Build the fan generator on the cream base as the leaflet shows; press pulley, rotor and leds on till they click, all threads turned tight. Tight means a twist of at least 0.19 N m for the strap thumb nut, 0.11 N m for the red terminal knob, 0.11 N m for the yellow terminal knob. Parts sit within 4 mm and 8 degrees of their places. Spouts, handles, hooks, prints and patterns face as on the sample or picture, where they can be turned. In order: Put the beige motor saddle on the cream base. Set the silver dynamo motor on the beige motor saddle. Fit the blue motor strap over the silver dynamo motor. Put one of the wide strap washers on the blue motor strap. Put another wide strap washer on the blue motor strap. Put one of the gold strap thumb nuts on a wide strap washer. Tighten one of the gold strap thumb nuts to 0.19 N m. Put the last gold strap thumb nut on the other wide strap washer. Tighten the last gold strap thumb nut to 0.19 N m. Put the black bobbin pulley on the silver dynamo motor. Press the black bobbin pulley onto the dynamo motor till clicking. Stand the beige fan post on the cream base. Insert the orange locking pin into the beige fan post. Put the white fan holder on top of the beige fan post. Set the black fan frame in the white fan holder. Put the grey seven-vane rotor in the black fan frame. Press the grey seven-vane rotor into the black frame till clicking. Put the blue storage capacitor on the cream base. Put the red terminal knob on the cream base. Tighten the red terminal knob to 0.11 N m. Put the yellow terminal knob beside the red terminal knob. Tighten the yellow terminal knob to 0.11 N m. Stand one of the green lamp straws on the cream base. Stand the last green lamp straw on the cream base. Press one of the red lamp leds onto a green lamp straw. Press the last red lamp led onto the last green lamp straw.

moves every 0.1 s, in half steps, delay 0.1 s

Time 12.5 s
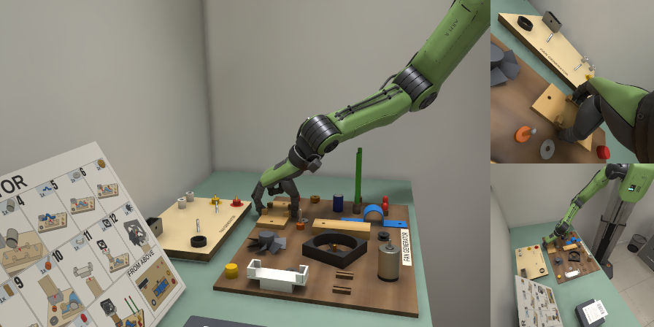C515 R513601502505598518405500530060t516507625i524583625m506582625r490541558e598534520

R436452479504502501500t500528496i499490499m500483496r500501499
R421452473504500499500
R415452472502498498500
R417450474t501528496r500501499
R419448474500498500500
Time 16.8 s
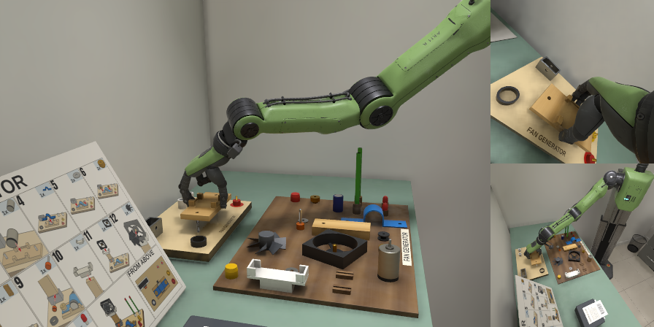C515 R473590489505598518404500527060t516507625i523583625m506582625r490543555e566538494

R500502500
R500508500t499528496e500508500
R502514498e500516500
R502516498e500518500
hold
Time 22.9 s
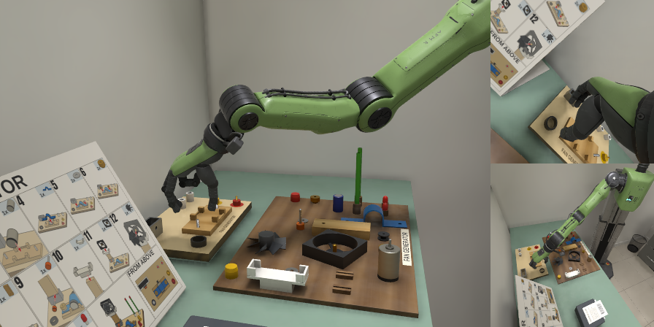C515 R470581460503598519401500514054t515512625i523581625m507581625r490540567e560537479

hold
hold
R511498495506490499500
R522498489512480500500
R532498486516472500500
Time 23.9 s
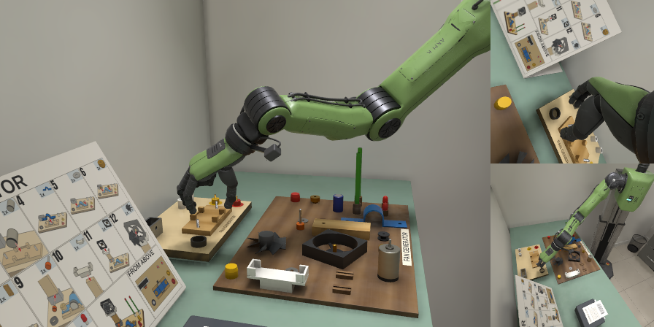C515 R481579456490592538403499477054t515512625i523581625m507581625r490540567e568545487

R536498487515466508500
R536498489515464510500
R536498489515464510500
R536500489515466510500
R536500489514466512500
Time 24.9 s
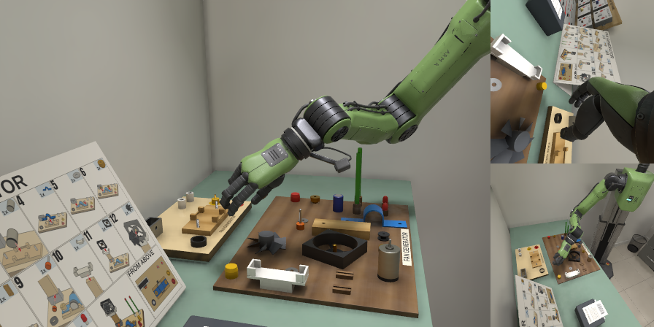C515 R496578451449576541433495426054t515512625i523581625m507581625r490540567e584549507

R536498491514466514500
R536498491514466512500
R536500491514466512500
R536500491514466514500
R536500491514466514500
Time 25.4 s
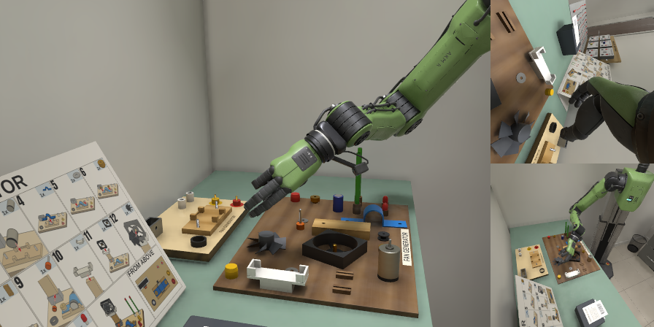C515 R505577448427562529463500407054t515512625i523581625m507581625r490540567e590546517

R536500491514466514500
R535500493514468514500
R535500493514468514500
R535500493514466514500
R535500493514466516500
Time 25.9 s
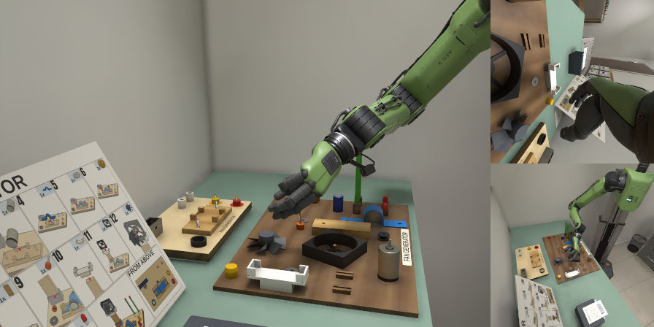C515 R514576446414549512492510401054t515512625i523581625m507581625r490540567e594542525

R537498493514468516500
R538498491514468516500
R538500491512466518500
R538500491512466518500
R540500489510468518500
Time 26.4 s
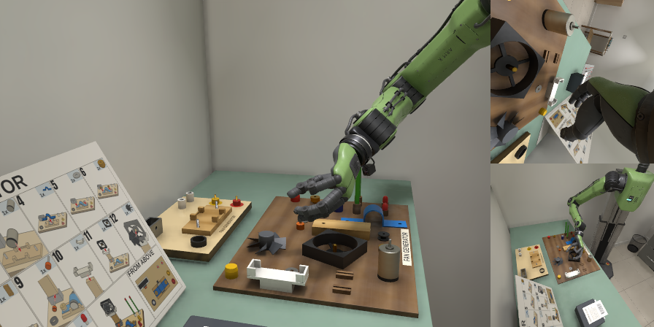C515 R522575443407536492516521404054t515512625i523581625m507581625r490540567e597537532

R542500488507468519500
R546502486505468521500
R551500485501468522500
R559500482495470523500
R568500479488474525500
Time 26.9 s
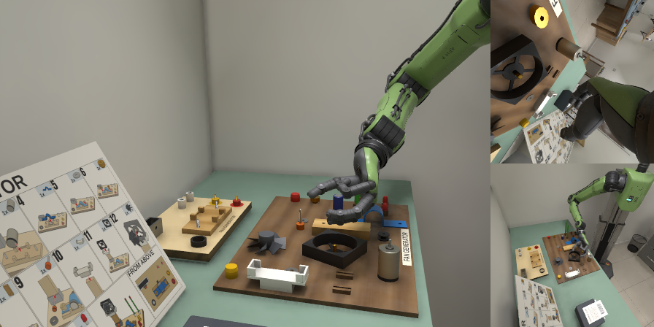C515 R534575438408519467538531413054t515512625i523581625m507581625r490540567e603536536

R576500478480484525500
R580496479472496524500
R575492480469508518500
R569492481470518512500
R557500484471524506500
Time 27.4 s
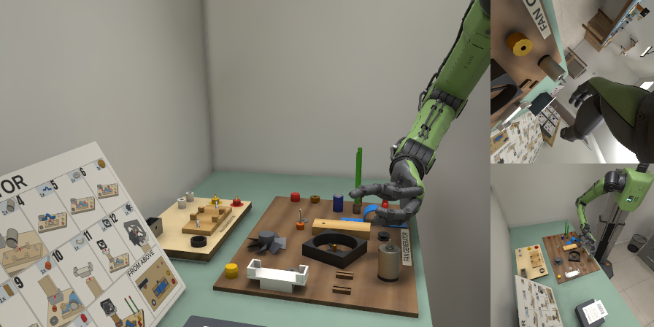C515 R553573432408493462537520409054t515512625i523581625m507581625r490540567e633547527

R546514486473528502500
R534542489478528499500
R528568488484524496500
R519574491490516497500
R513564494494508497500
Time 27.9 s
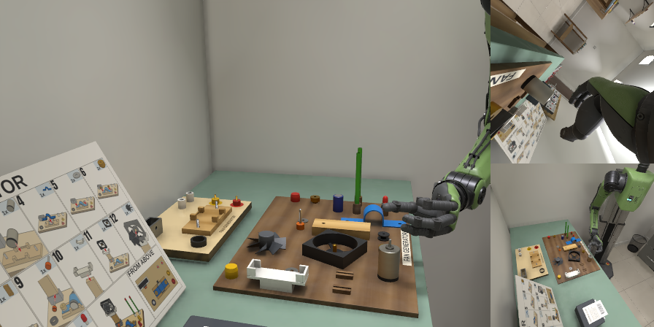C515 R563582430402487486514501401054t515512625i523581625m507581625r490540567e655555506

R505538497
R500516500500500498500
R500502500
hold
R500502498500500500500
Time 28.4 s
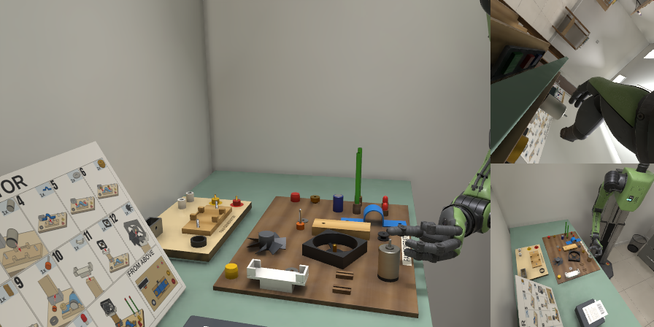C515 R564589430401488489511500401054t515512625i523581625m507581625r490540567e655556503

R493514491
R486526484500502500500
R482532485500500500500
R481532493500498500500
R482528499
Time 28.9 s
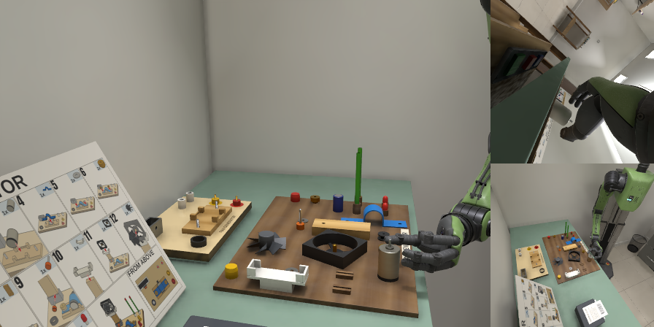C515 R561595427401488489511500401054t515512625i523581625m507581625r490540567e651559500

R486520500500498500500
R492512499
hold
hold
Rt500504500i500496500m500496501
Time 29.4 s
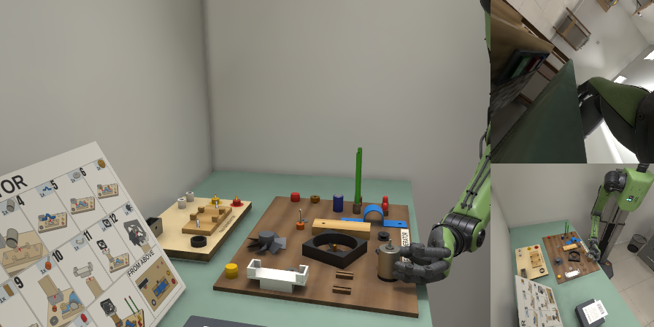C515 R559598427402488488512500401054t515512625i523581625m507581625r490540567e648560499

Rt500505500i500495500
Ri500495500m500495500
Rt500504500i500495500m500494500
Rt500505500i500495500m500494500
Ri500495500m500494500
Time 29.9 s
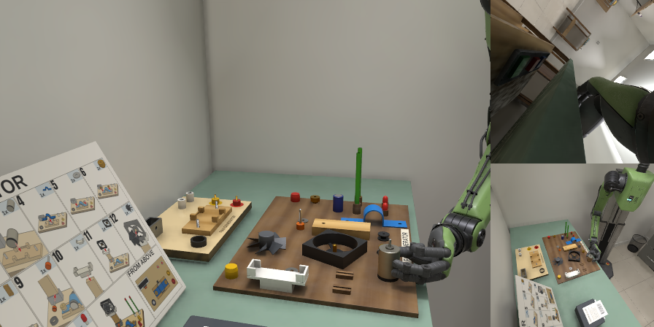C515 R559598427401488488512500401040t515519625i523574625m507573626r490540567e648560499

Rt500505500i500495500m500494500
Rt500505500i500495500m500494500
Rt500500499i500495500m500497500
Rt500502499i500499500
Rt500514497i500495498m499494497r500500498
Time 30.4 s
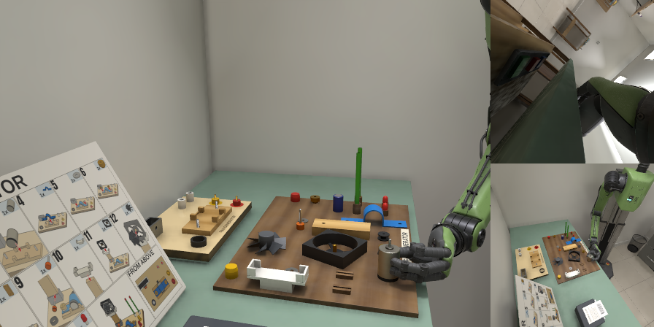C515 R559598427401488488512500401033t515520625i524568626m507569626r490540567e648560499

Rt502525494i499491498m499489496r500500497
Rt503532490i498487496m499486494
Rt503530490r500500497
Ri498486496m500485494r500500497
Rt502529491
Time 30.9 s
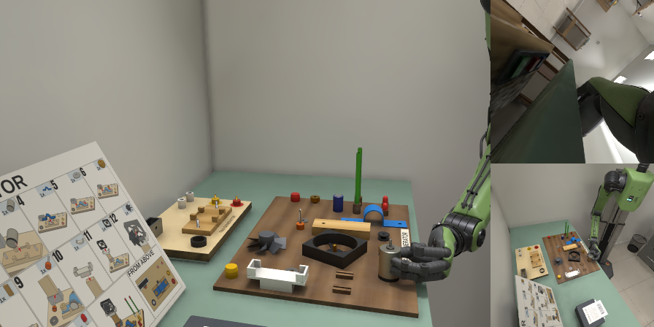C515 R559598427401488488512500401030t515524624i523568625m506568626r490540562e648560499

Rr500500497
R500498500
R502486500i499486496r500501497
R504472499
R504458499
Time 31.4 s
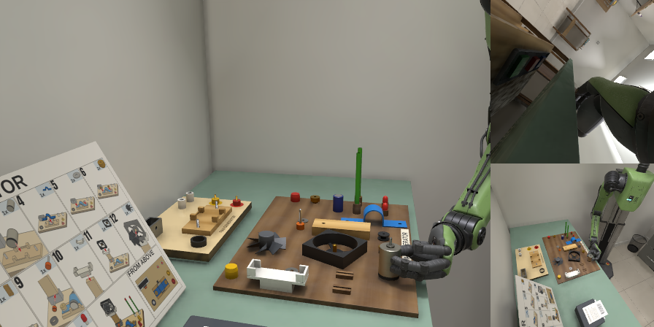C515 R559595427401488488512500401030t515524624i524568625m507568625r490541558e649560500

R506450497r500501498
R506450499
R506454497
R504462499
R504470499
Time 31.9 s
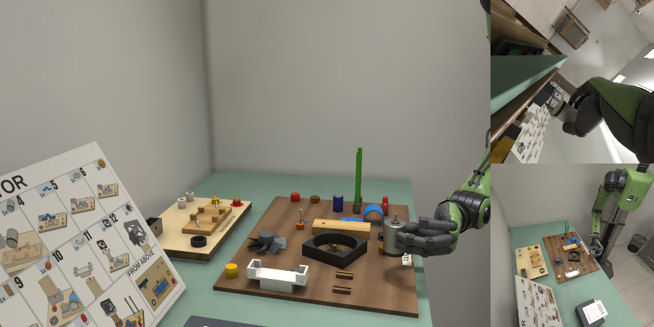C515 R561584426401488488512500401030t515524624i524568625m507568625r490542556e654557503

R502482498500500502500e508498503
hold
hold
hold
R500500500500500500500
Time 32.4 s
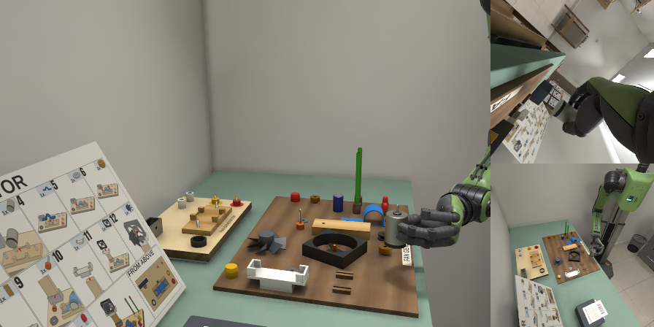C515 R561582426401487489511500401030t515524624i524568625m507568625r490542556e655557503

hold
R492498501501496496500
R475498503501490490500
R455498506503484482500
R440498512504480474500
R431496517504482468500
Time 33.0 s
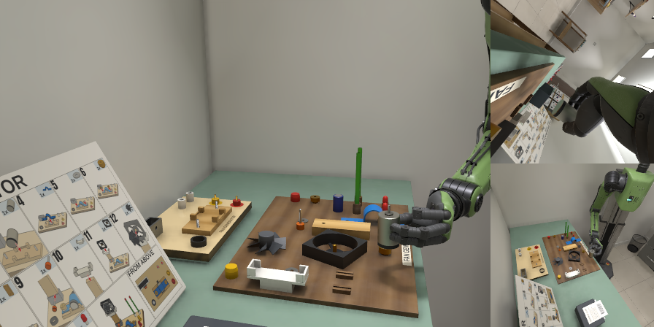C515 R553582427402499479521499402030t515524624i524568625m507568625r490542556e642557512

R427494520507486465500
R426494524505492464500
R421492529503498464500
R419492533499502464500
R416490537497506465500
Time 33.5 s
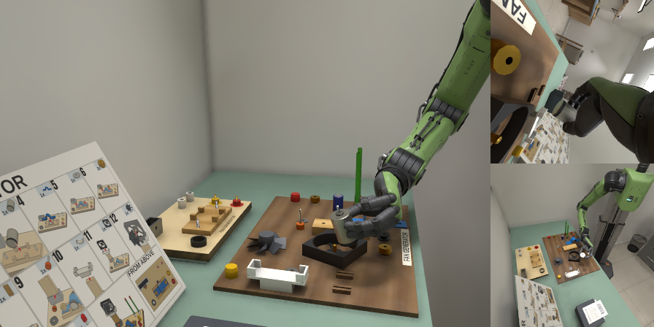C515 R535582433408528472528496404030t515524624i524568625m507568625r490542556e611546528

R416490541493510467500t503529491r500501499
R415490545491512466500
R414486551489514466500
R414482554489516466500
R415476557488516468500
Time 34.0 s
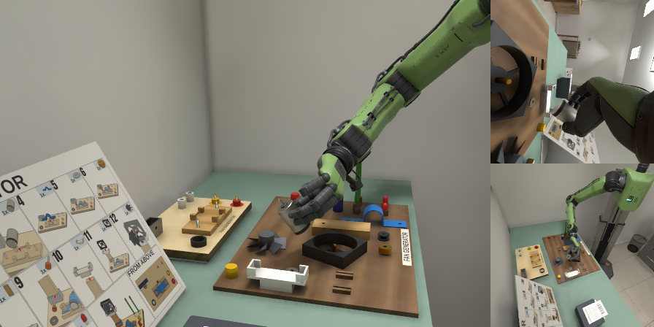C515 R513580445418553477516482403030t516523624i524568625m507568625r490543555e588528534

R419470559488514468500
R423462562488514468500
R425456562491514466500
R429446563493512467500
R433438559495510465500
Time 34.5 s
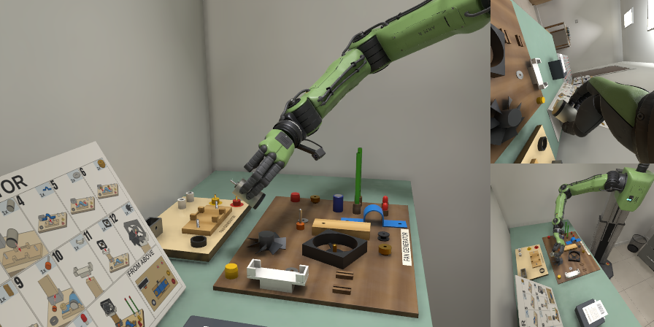C515 R493571462434573480497471404030t516523624i524568625m507568625r490543555e572504535

R435430558497510465500
R440424554501508464500
R444418553503508462500
R450414554507508463500
R456414552509508465500
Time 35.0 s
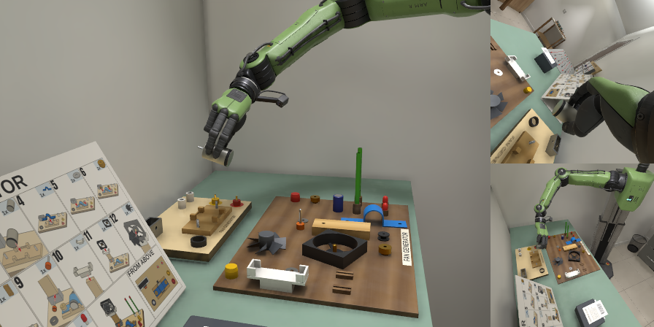C515 R478551478462591484479475405030t516523624i524568625m507568625r490543555e559478526

R465414550509508467500
R476422541508508471500
R485434532509506477500
R491454519506504485500
R497478508
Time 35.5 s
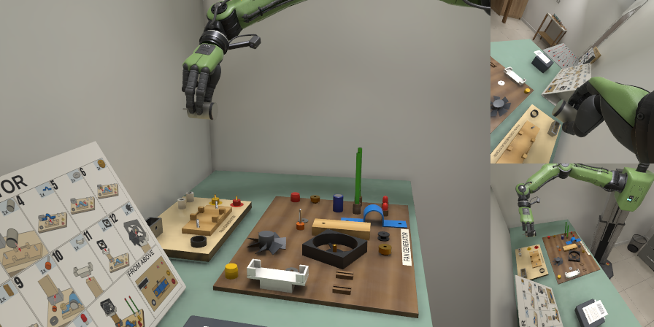C515 R473534488483598492470487405030t516523624i524568625m507568625r490543555e553466515

R500494502
hold
hold
R500502500
R500508498e498512498
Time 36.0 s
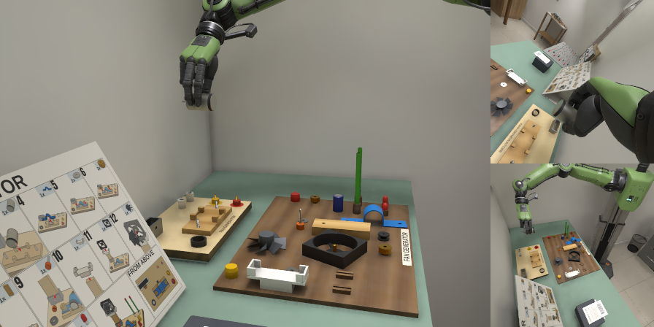C515 R472532489484598493469488406030t516523624i524568625m507568625r490543555e553466515

R500520500e498522498
R500530500e498534498
R500538500e500538498
R500548500e500544500
R500554500e500548500
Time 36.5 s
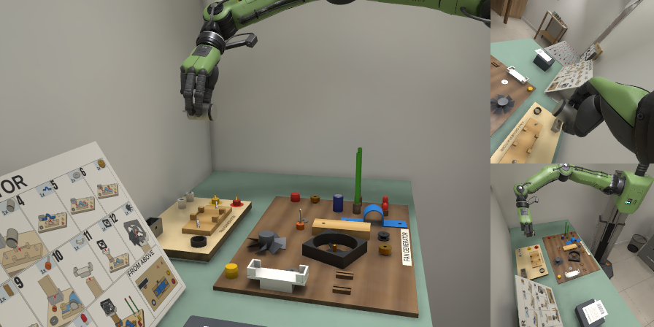C515 R472540489484599493469488406030t516523624i524568625m507568625r490543555e553475515

R500552500e500548500
R500548498e500546498
R500548498e500546498
R500546500e500546498
R498544500e498546498
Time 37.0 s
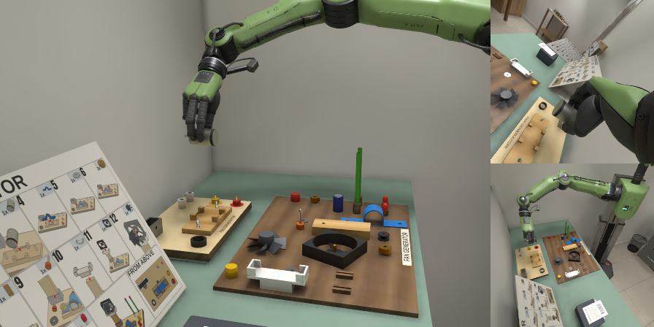C515 R473554489484598493469488406030t516523624i524568625m507568625r490543555e553488515

R498544500e498544498
R500548500e500546498
R500548500e500546500
R500546500e500546498
R498544498e498544498
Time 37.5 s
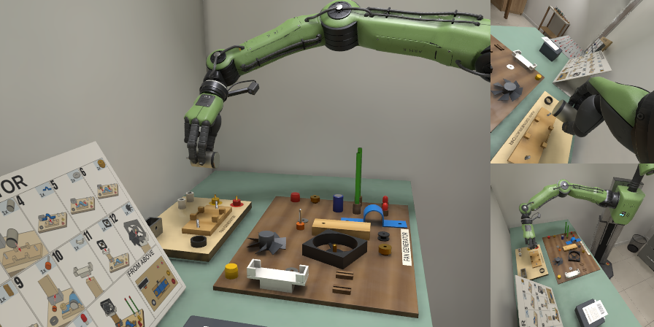C515 R473566489484598493469488406030t516523624i524568625m507568625r490543555e553500515

R498544498e498546498
R500544500e500546498
R500548500e500546500
R500546500e500546500
R500544500e498546498
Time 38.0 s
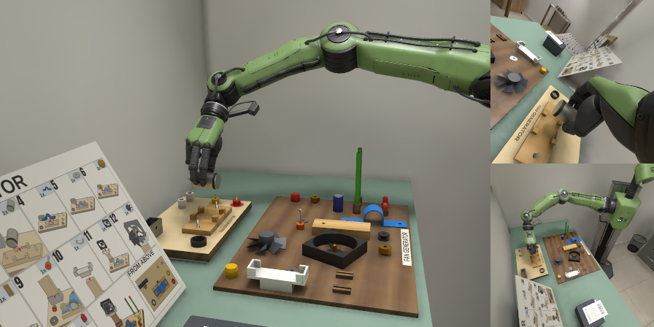C515 R473578489484598493469488406030t516523624i524568625m507568625r490543555e553513515

R500536500e499544496
R500526500e499534496
R500514500t501529491i498485496e498520498
hold
R502500498
